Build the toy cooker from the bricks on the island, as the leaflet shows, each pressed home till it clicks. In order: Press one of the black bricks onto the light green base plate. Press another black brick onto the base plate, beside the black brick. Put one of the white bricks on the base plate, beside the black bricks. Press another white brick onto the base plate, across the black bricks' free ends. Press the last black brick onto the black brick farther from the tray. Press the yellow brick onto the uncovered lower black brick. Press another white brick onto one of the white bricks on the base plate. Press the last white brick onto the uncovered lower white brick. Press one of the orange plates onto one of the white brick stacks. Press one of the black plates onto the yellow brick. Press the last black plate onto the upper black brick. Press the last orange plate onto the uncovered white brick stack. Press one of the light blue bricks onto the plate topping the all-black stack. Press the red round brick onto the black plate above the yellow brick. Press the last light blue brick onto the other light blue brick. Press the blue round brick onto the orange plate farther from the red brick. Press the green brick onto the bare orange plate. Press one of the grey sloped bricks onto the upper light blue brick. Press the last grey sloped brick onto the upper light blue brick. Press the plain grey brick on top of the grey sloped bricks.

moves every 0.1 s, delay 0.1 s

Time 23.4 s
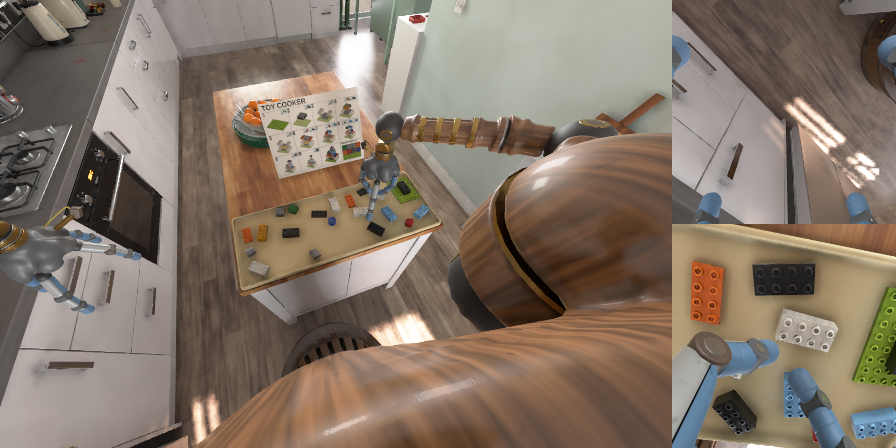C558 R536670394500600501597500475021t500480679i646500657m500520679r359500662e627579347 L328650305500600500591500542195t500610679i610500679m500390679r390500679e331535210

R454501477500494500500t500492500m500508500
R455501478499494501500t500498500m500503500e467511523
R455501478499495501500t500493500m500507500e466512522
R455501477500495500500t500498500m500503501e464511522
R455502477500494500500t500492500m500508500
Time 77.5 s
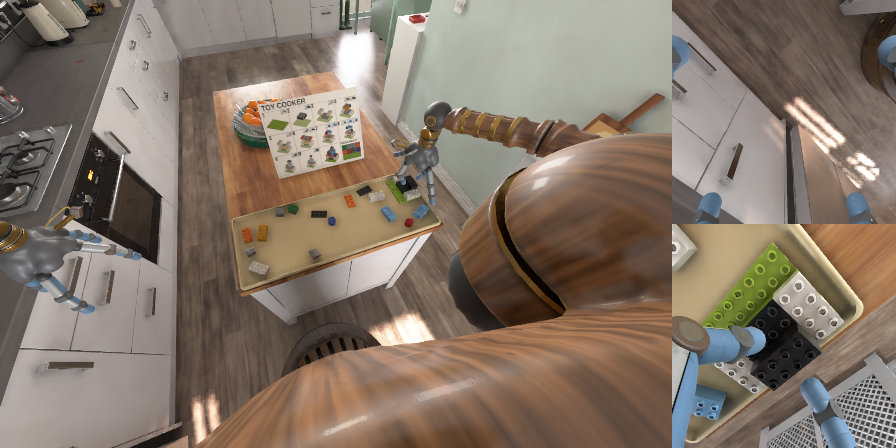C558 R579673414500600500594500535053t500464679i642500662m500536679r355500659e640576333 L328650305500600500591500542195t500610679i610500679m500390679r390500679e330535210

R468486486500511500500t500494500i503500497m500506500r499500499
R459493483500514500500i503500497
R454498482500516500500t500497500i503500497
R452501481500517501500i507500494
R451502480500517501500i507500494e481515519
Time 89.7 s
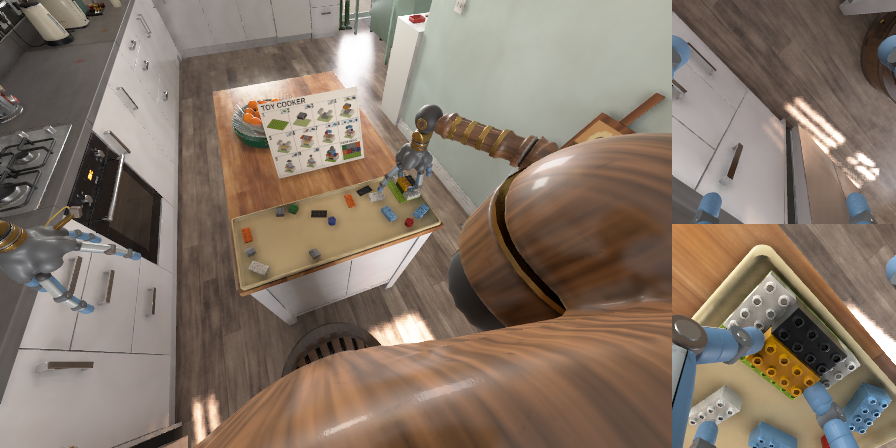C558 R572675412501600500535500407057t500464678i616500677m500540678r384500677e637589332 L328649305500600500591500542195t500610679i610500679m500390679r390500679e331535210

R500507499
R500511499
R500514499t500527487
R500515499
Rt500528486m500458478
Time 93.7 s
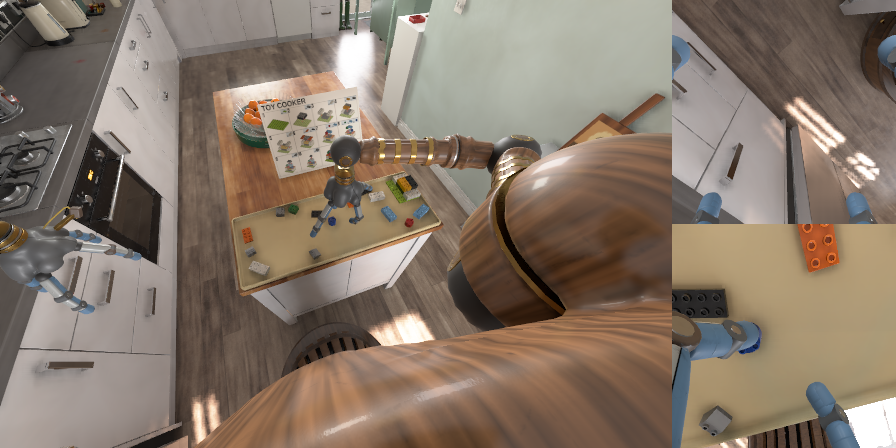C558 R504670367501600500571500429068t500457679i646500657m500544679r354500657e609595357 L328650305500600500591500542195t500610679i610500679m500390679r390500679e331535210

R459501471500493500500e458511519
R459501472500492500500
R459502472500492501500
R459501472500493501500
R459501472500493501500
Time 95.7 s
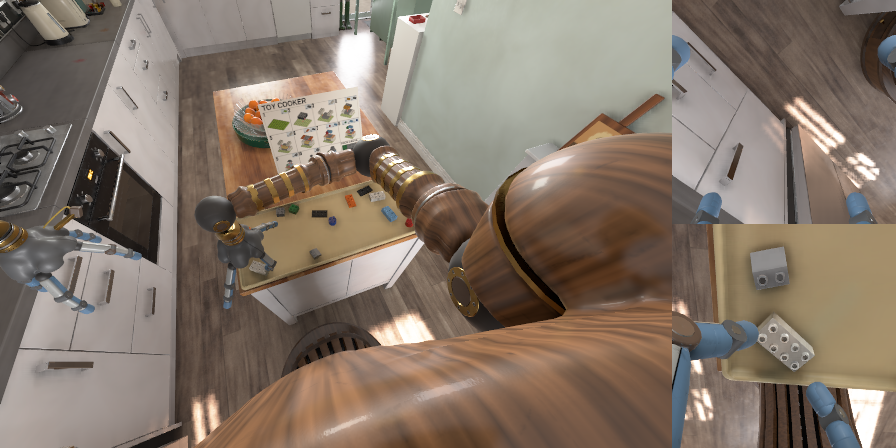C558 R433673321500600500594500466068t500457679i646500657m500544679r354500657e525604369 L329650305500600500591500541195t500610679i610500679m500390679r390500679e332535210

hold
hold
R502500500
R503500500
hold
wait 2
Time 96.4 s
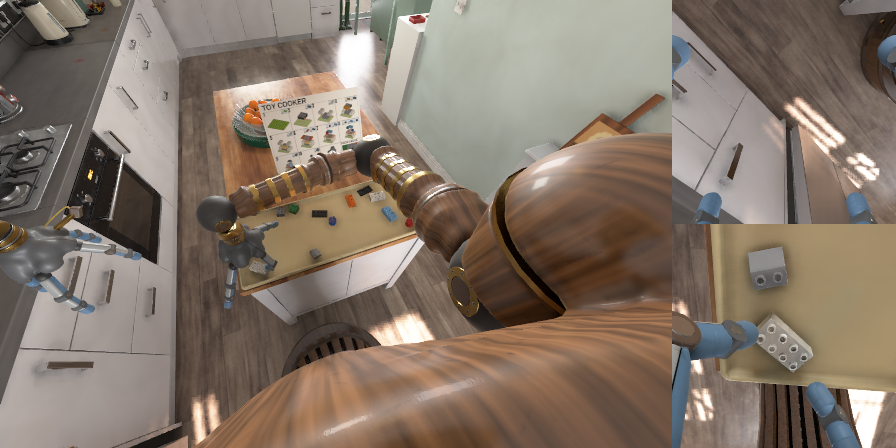C558 R433673321500600500594500466068t500457679i646500657m500544679r354500657e526605369 L329650305500600500591500542195t500610679i610500679m500390679r390500679e332535210

R501505499
R501511499
R501513499
R501512500
R501511500
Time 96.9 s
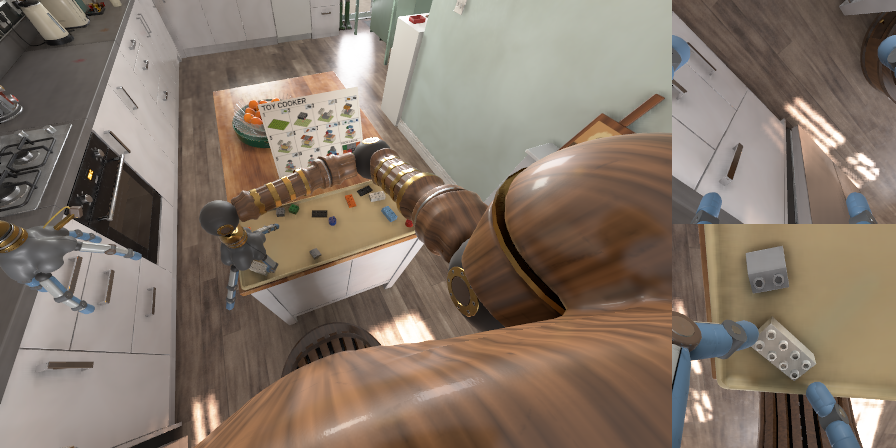C558 R433678321500600500594500466068t500457679i646500657m500544679r354500657e526606368 L329650305500600500591500542195t500610679i610500679m500390679r390500679e332535210

R501510499
R502507499
R502504499
hold
hold
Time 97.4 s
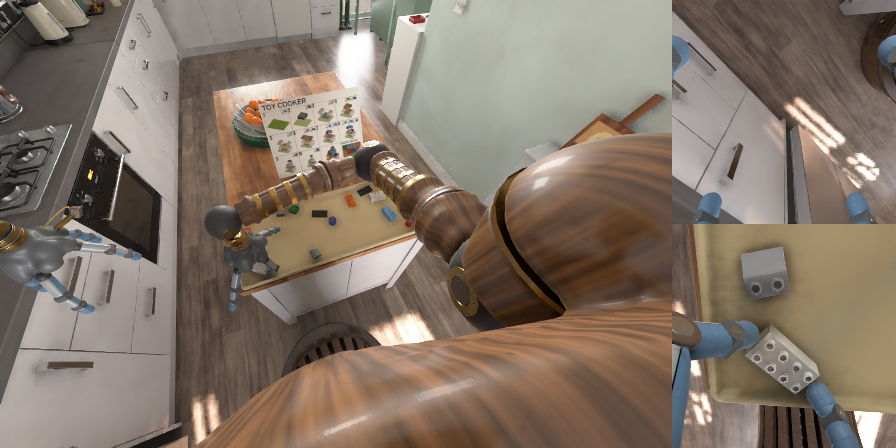C558 R433682321500600500594500466068t500457679i646500657m500544679r354500657e526608368 L329650305500600500591500542195t500610679i610500679m500390679r390500679e332535210

Rt500503500m500497500
R501500500t500505500m500495500
Rt500505500
Rt500505500m500495500
Rt500502499i499500501m500496499r501500501
Rt500503498i495500505m500495498r506500505
Ri493500506r507500506
Ri492500506r508500506
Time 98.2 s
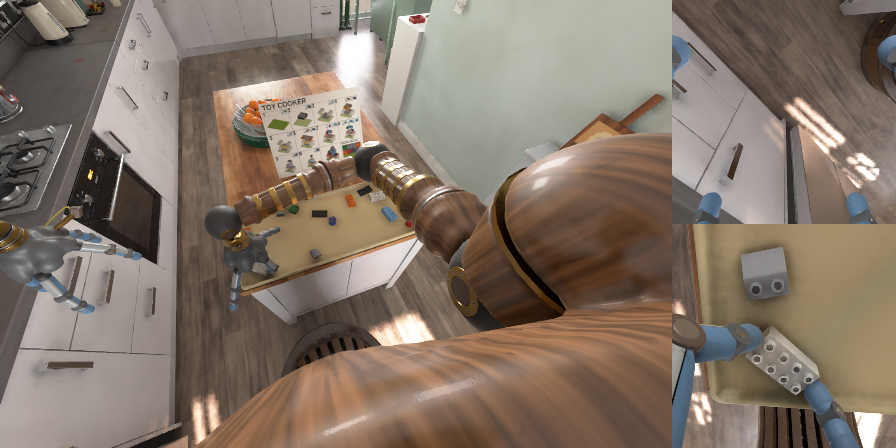C558 R433682321500600500594500466060t500460679i644500659m500540679r357500660e526608368 L329650305500600500591500542195t500610679i610500679m500390679r390500679e332535210

Ri495500504r507500505
Ri494500504r506500505
Ri494500504r505500504
R502498499t500505498i496500503m500492497r503500502
R502493499t500515494i497500502m500479491r501500500
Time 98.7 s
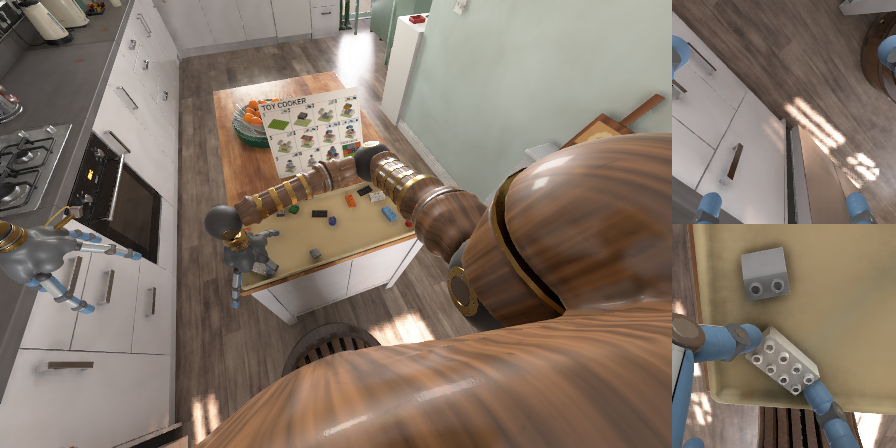C558 R433682321500600500594500466060t500461679i634500667m500540679r366500667e526608368 L329650305500600500591500542195t500610679i610500679m500390679r390500679e332535210

R503488500t500525489i495500503m500465482r502500501
R510483504500498500500t500529485i492500505m500459477r507500505
R518482509500497500500i492500505r508500505
R530486517500496501500i492500505r508500505e532494508
R541492521500495500500i492500504m499459477r506500503
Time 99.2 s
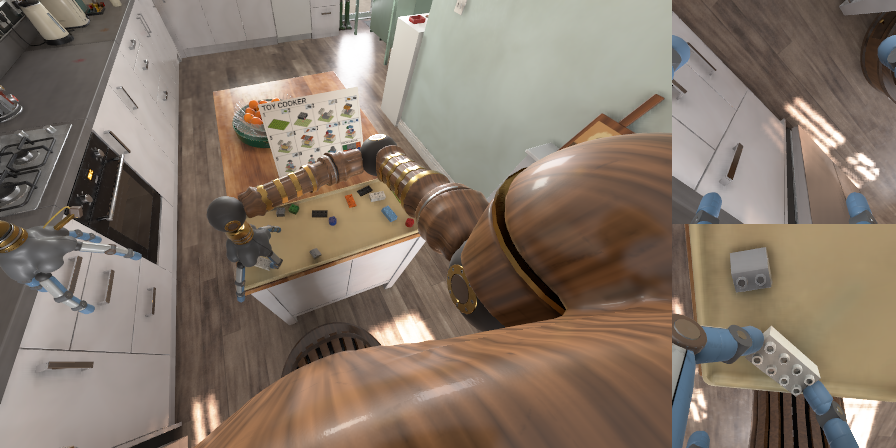C558 R439675324500600500595500469057t500463678i625500672m501539678r373500672e530605370 L329650305500600500591500542195t500610679i610500679m500390679r390500679e332535210

R546495523499494500500r506500503
R547495524499494500500i495500502r506500503
R547495525500494499500i496500502r506500503
R546495524500494499500e551488500
R546496525500494499500e552489497
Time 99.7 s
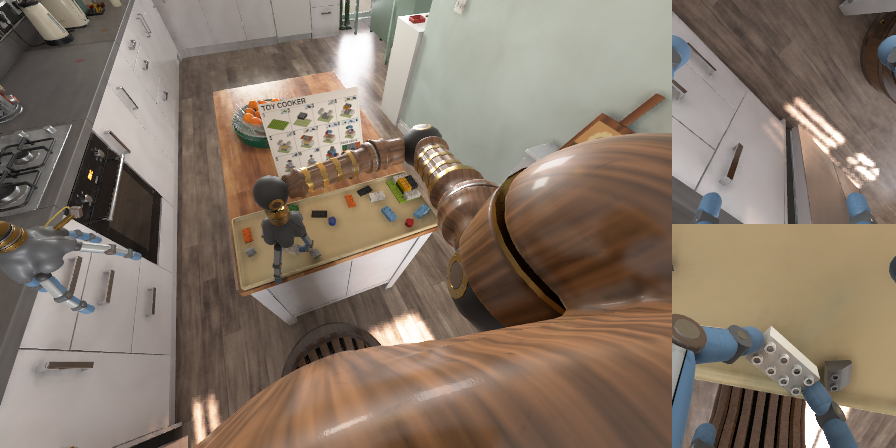C558 R463672337499600500598501480057t500463678i617500676m500539678r382500676e558600373 L329650305500600500591500542195t500610679i610500679m500390679r390500679e331535210

R547497524500494499500e552488494
R547497525500494499500
R547497525500494500500
R547498524500494500500
R547498524500494499500
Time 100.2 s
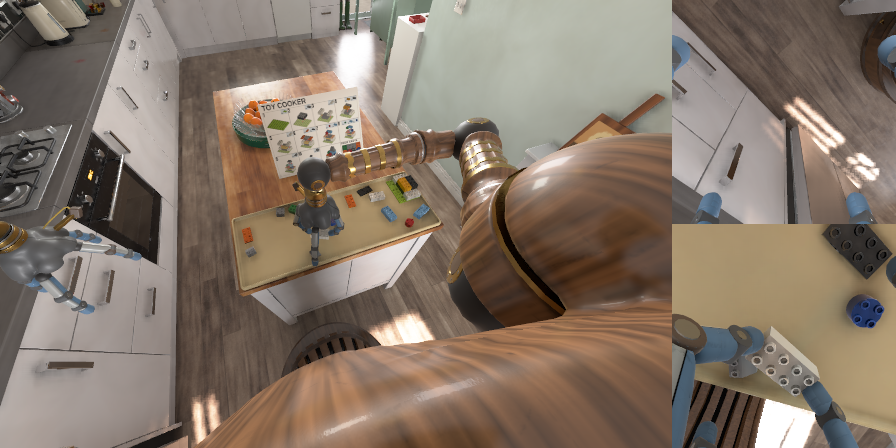C558 R488671350499600500600501492057t500463678i616500677m500539678r383500677e588592369 L328650305500600500591500542195t500610679i610500679m500390679r390500679e331535209

R547498525500494499500
R546498525500494500500m501459476r501500500e545486478
R547498524500494500500
R547498524500494499500
R547498525501494499500
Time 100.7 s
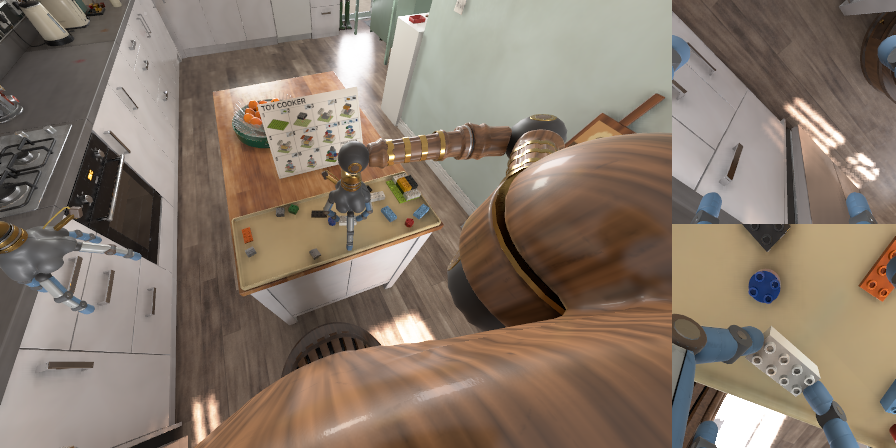C558 R513670364499600499600501504057t500463678i616500677m501539678r384500677e614583358 L328650305500600500591500542195t500610679i610500679m500390679r390500679e331535210

R546498525501494500500
R546498524500494500500e531488474
R547498524500494499500
R547498524500494500500
R546497525500494500500
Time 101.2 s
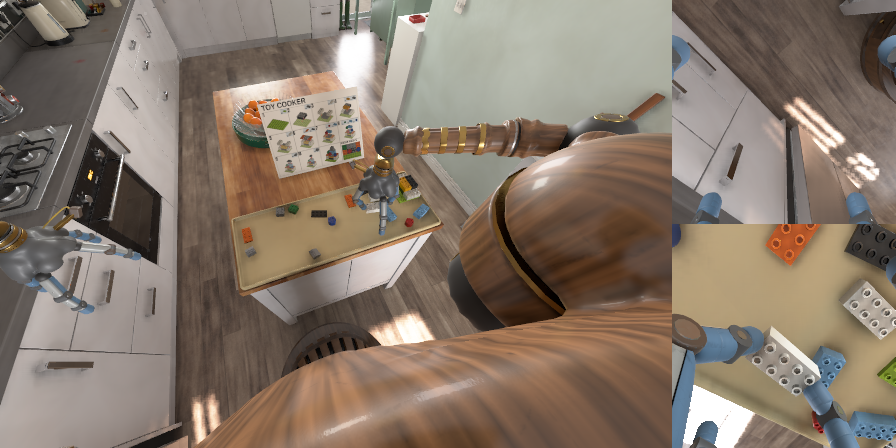C558 R538669377500600500599500516057t500463678i616500677m501539678r384500677e631574343 L328649305500600500591500542195t500610679i610500679m500390679r390500679e331535210

R546498524500495500500
R546498524501494499500
R546498524501494499500e514493482
R544498524501494500500e511497484
R541498521500495500500
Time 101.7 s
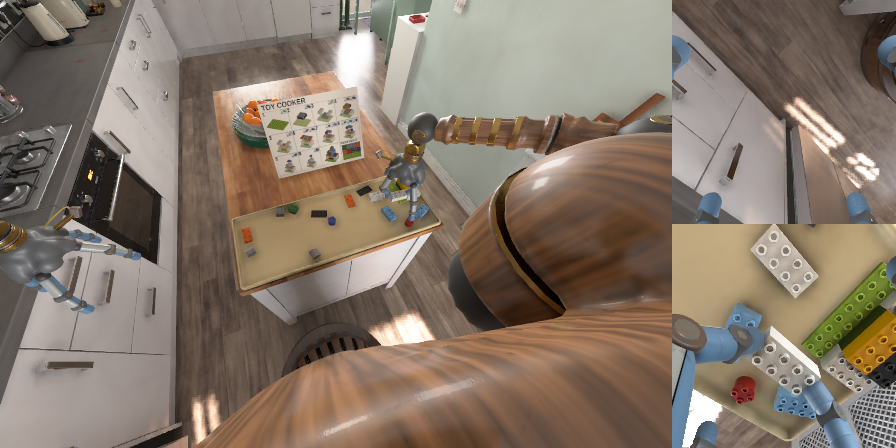C558 R563668391500600500596500527057t500463678i616500677m501539678r384500677e642567331 L328649305500600500591500542195t500610679i610500679m500390679r390500679e331535210

R536498518500496499500
R529500515501496499500
R523501512501497500500
R516502507500498500500
R510502504m498459476
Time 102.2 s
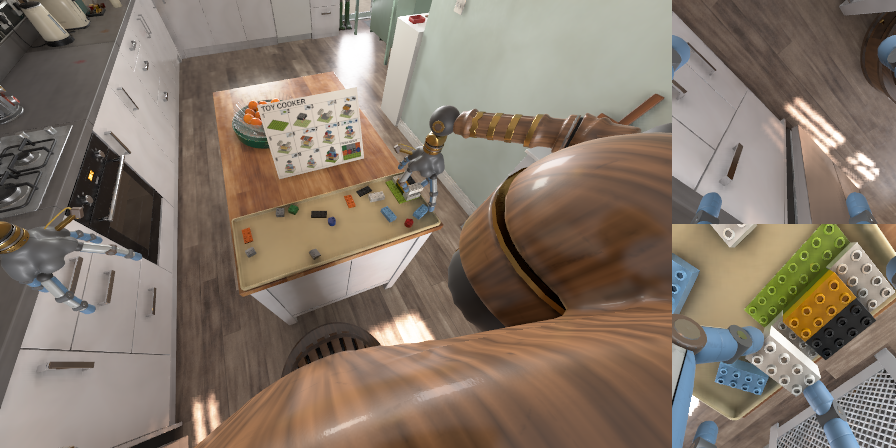C558 R579669400499600499594501534057t500463678i616500677m501539678r384500677e645566326 L328650305500600500591500542195t500610679i610500679m500390679r390500679e330536210

R504501502
R501500500
hold
Rm501459476
hold
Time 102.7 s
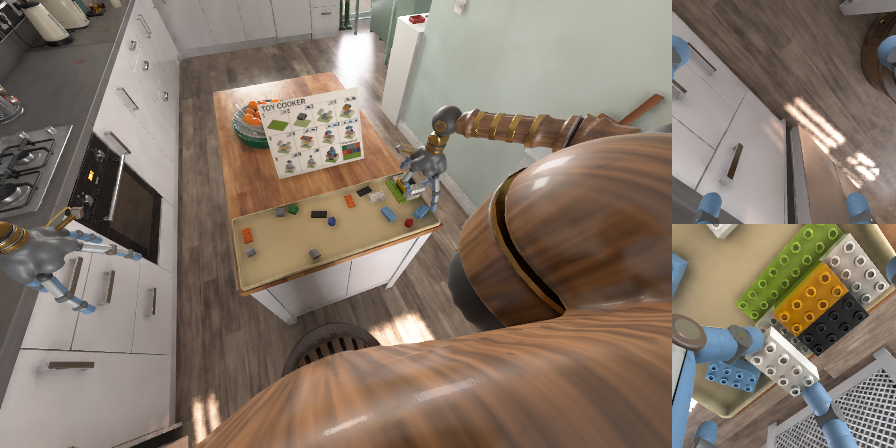C558 R581670401500600499594500535057t500463678i616500677m499539678r384500677e645566326 L328650305500600500591500542195t500610679i610500679m500390679r390500679e330536210

R500499499500499500500
R499502499
R497507499501498500500
R496510500501498500500
R498511500
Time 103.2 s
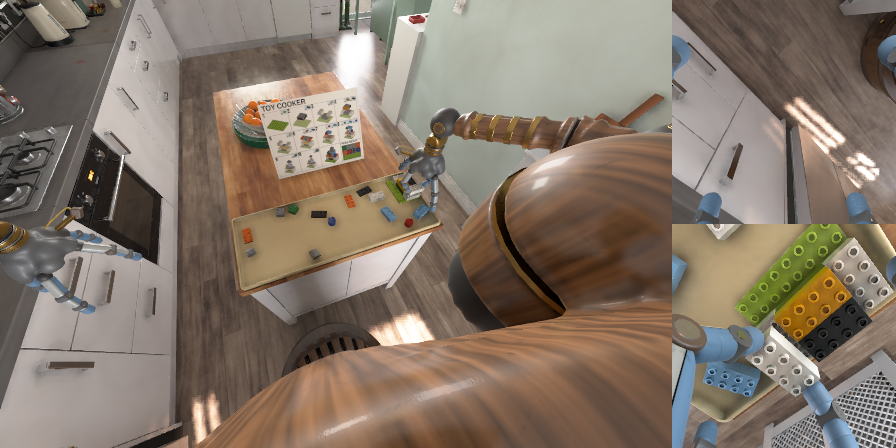C558 R580672401500600500593500537057t500463678i616500677m500539678r384500677e645567326 L328650305500600500591500542195t500610679i610500679m500390679r390500679e330536210

R499510501
R500506501
R500502501
hold
hold
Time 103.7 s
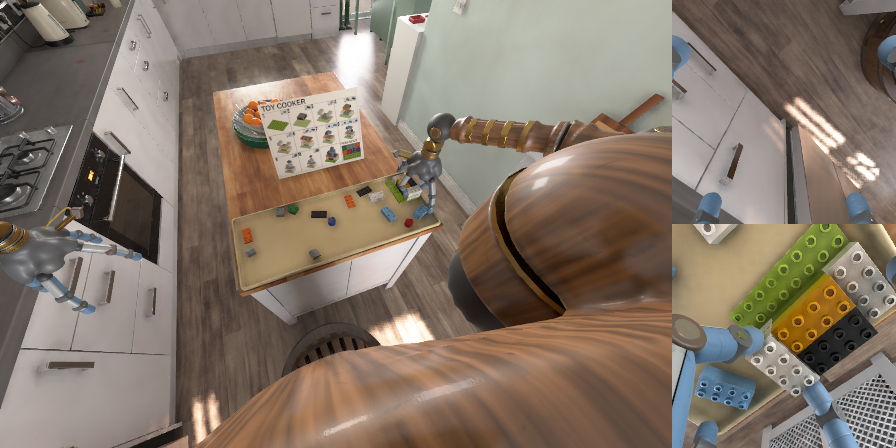C558 R580676402500600500593500537057t500463678i616500677m500539678r384500677e644570327 L328650305500600500591500542195t500610679i610500679m500390679r390500679e330536210

R499500498
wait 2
R500501499
R501502499
R501505499
R501509499
R501512499
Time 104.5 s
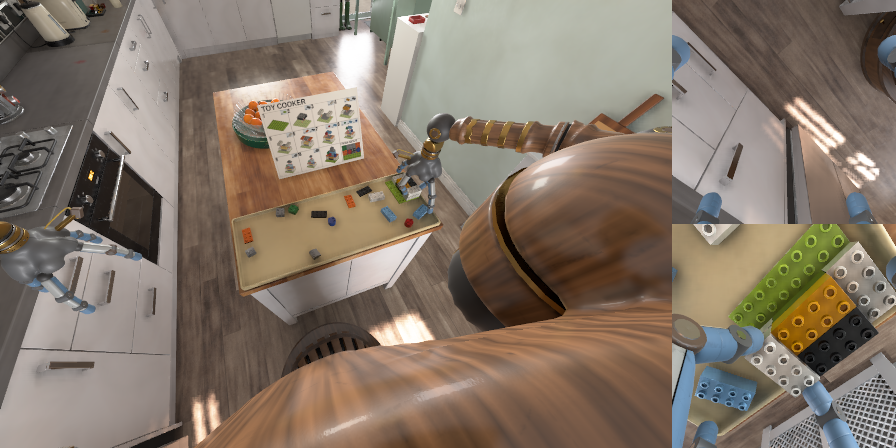C558 R580676402500600500593500537056t500463678i616500677m500539677r384500677e644570328 L328650305500600500591500542195t500610679i610500679m500390679r390500679e330536210

R501515499t500528486m500460478
R501515499
R501513499
hold
hold
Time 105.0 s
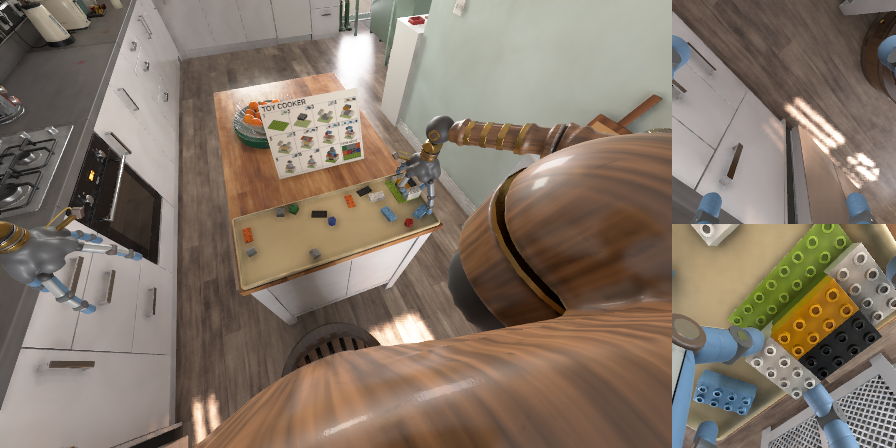C558 R580678403500600501593500537056t500464677i616500677m500539677r384500677e644571329 L328651306500600500591500542195t500610679i610500679m500390679r390500679e331536211

R502508499e499507501
R502503499t500521491m500468486e499505501
R501501499t500507497m500488496
R501500499t500500499m499500500
R501499499t500499500m500501500
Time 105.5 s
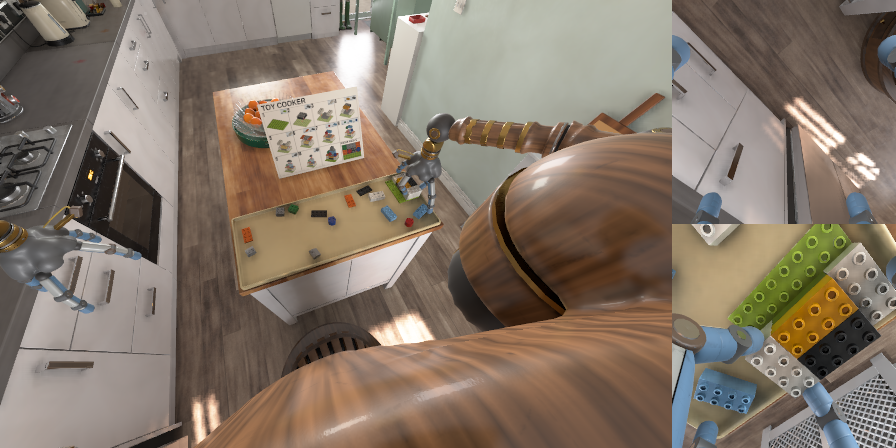C558 R579676402500600500593500538058t500462677i616500677m500540677r384500677e644571328 L328649305500600500591500541195t500610679i610500679m500390679r390500679e330535210

Rt500499500m500501500
R501497499t500499500m500502500
R501496499t500494500i506500497m500506500r494500497
Rt500489500i517500491m500511500r484500491
Rt500490501i523500486m500508501r483500491
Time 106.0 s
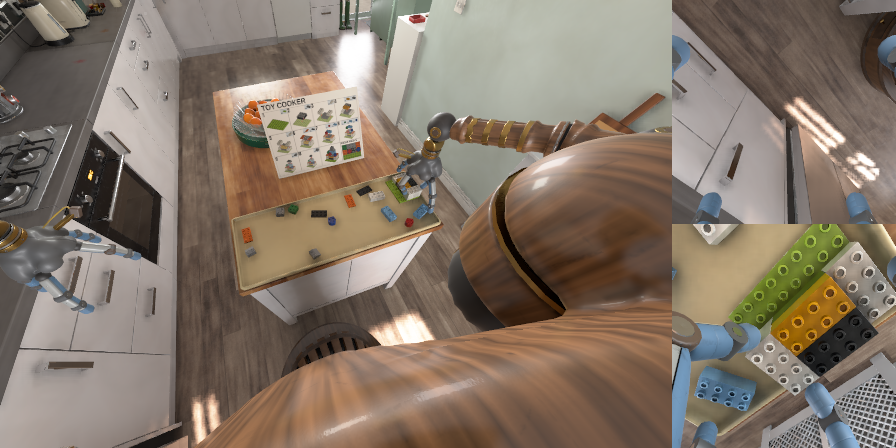C558 R580675402500600500593500537068t500457678i618500676m500544678r382500676e644570327 L328649305500600500591500542195t500610679i610500679m500390679r390500679e331535210

Rr484500490
Ri514500489r486500490
Ri509500493r488500490
Ri507500495r491500493
R499500498r494500496
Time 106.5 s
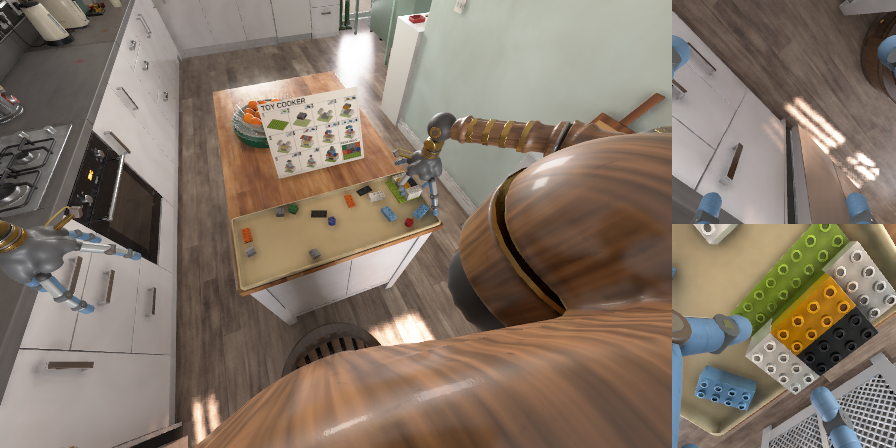C558 R580675402500600500593500537082t500449678i644500659m500551679r358500661e644570327 L328649305500600500591500542195t500610679i610500679m500390679r390500679e330535210

Ri501500499
R499499499
Ri502500498
Ri503500497r498500498
hold
R500497499
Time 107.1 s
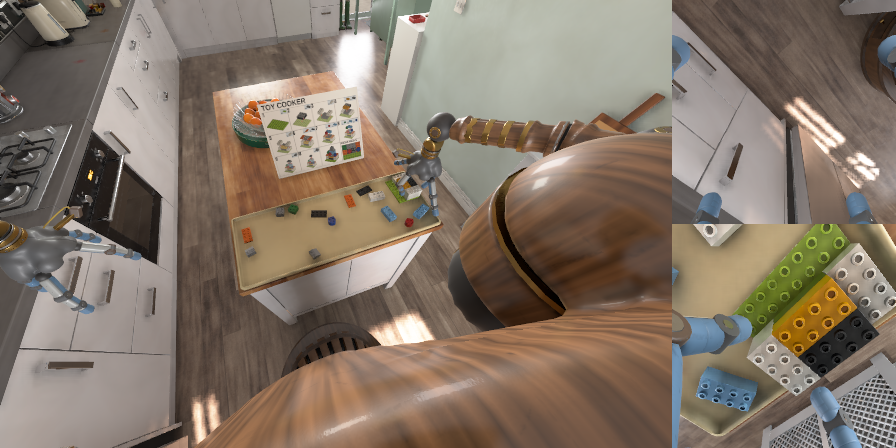C558 R579675402500600500593500537082t500449678i644500660m500551679r356500659e644570327 L328649305500600500591500542195t500610679i610500679m500390679r390500679e330535210

R500493499
R498486498t500501500i502500498m500497500r499500499
R494480498t500505499i500501500m500492498r501500501
R485481498500502500500t500503500i503500497m500497500r498500498
R471488498500503500500t500508498i502500498m500488497r499500499
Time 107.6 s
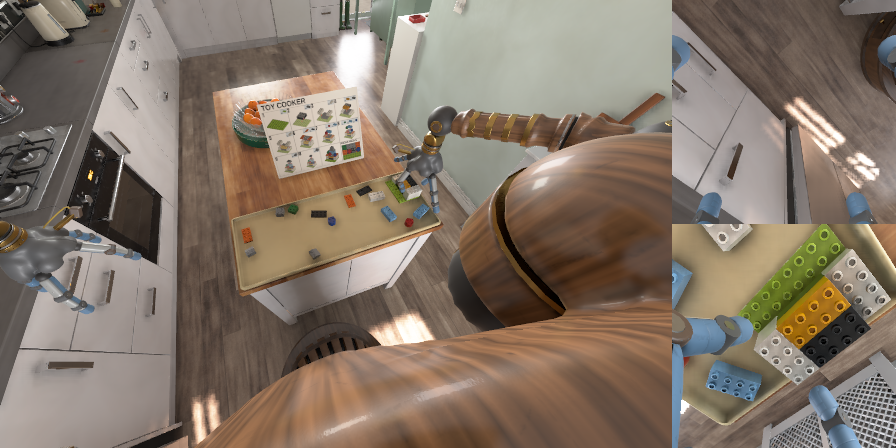C558 R577669402500600500593500537076t500452678i642500661m500547678r357500660e644567327 L328649305500600500591500542195t500610679i610500679m500390679r390500679e330535210

R460496497500504500500t500500501i504500497m500501501r497500497
R455500497500505500500t500500501
R455503497500505500500t500508498i501500499m500489497r499500499e480510526
R458508497500504500500t500501501i502500498m500500501r497500497e479514525
R465510497500504500500t500506498i499500500m500492498r498500498e481514521
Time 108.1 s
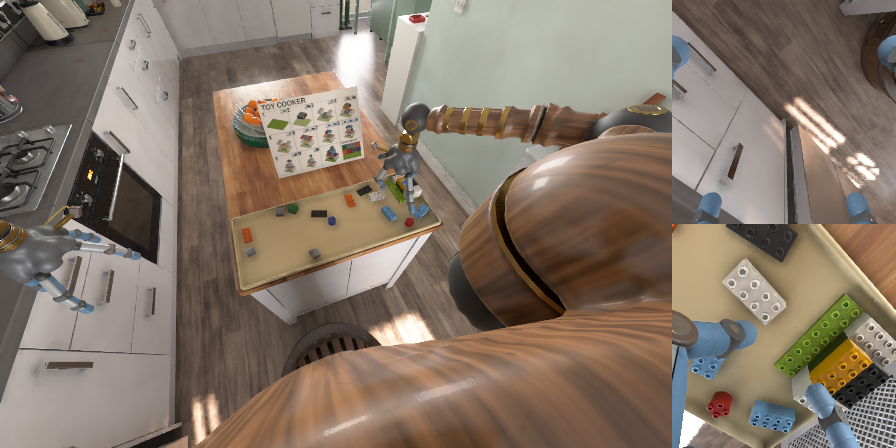C558 R555668401500600500596500529062t500458677i645500659m500540677r358500661e636567339 L328649305500600500591500542195t500610679i610500679m500390679r390500679e331535210

R472509497500503501500t500497502i501500499m500506503r495500496
R479508497500502501500i501500499
R486506498
R492503499500501500500m500502500
hold
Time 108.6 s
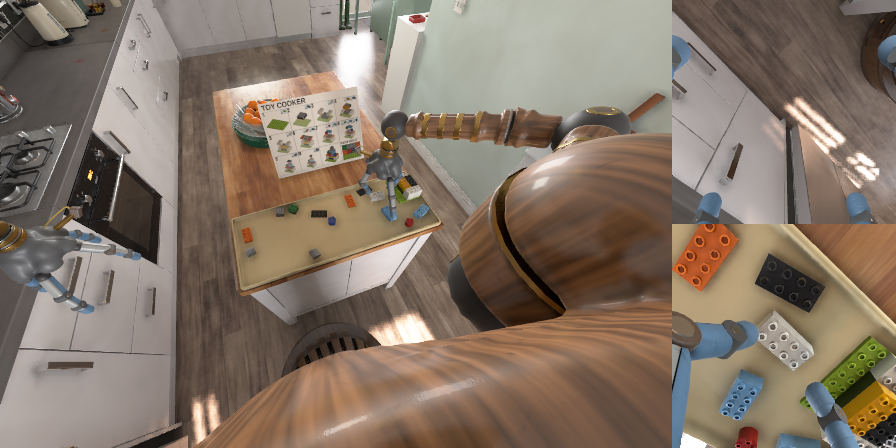C558 R543673400500600500597500525068t500457679i645500658m500544679r354500658e628572347 L328649305500600500591500542195t500610679i610500679m500390679r390500679e331535209

hold
hold
R501505499
R501511499
R501514499501500500500
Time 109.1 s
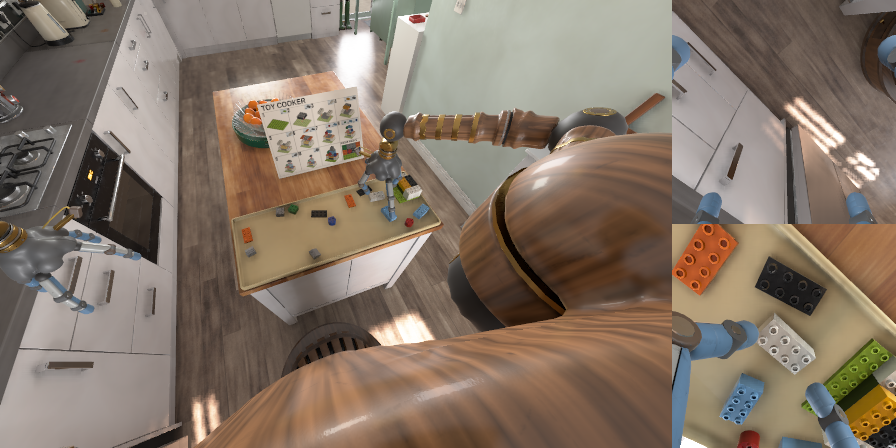C558 R542675400500600500597500524068t500456679i645500658m500544679r354500657e628573347 L328649305500600500591500542195t500610679i610500679m500390679r390500679e331535210

R501513499
R501512499
R501510499
R501507499
R500504500
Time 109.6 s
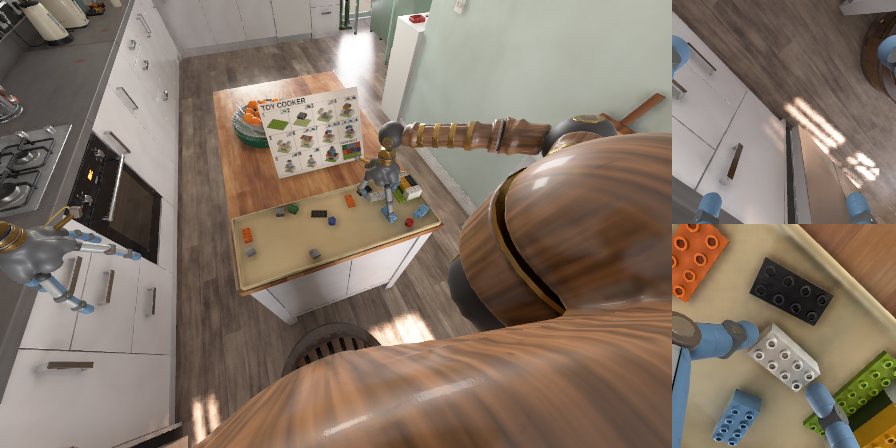C558 R543681400500600500597500524068t500456679i645500658m500544679r354500657e627577347 L328649305500600500591500542195t500610679i610500679m500390679r390500679e331535210

hold
hold
Rt500503500m500498500
Rt500506500m500495500
R501499499
Rt500506500m500495500
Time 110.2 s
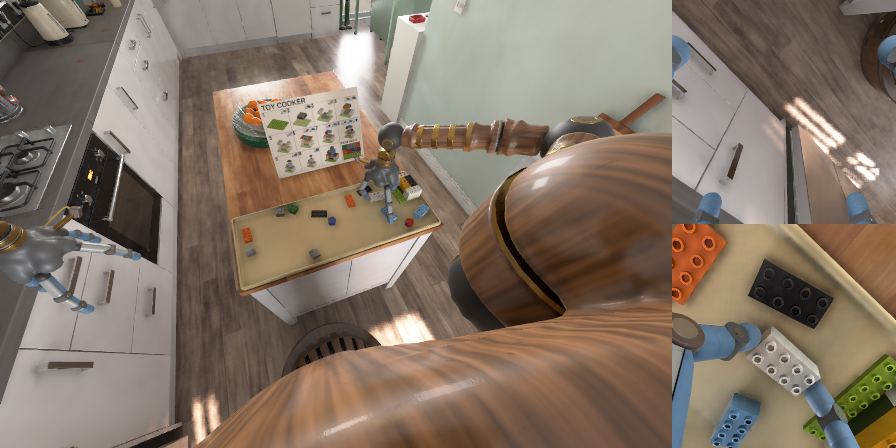C558 R543682400500600501597500524062t500460679i645500658m500542679r354500657e627578348 L328649305500600500591500542195t500610679i610500679m500390679r390500679e331535210

Rt500502499m500497499r501500501
Rt500503498i495500504m500495498r505500504
Ri493500506r507500506
Rt500505498i493500506m500494498r507500506
Rt500505499i493500505r508500506
Ri493500505
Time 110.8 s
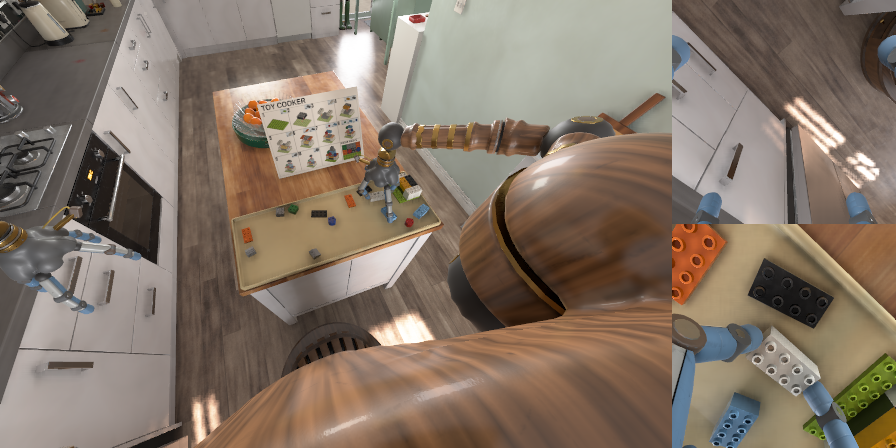C558 R543682400500600501597500524060t500461679i640500663m500541679r359500662e627578347 L328649305500600500591500542195t500610679i610500679m500390679r390500679e331535210

hold
Ri496500503r504500503
R501494499
R502488500
R505481503
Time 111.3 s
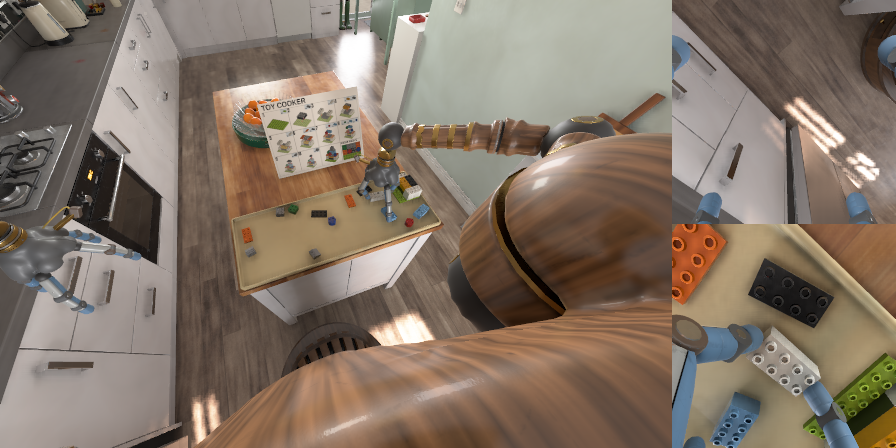C558 R543681400500600501597500524060t500462679i632500668m500541679r367500668e627577347 L328649305500600500591500542195t500610679i610500679m500390679r390500679e331535209

R510476508500499501500
R520475517500497501500
R529477525500495500500e505489496
R534481529499495500500
R534484530499495500500
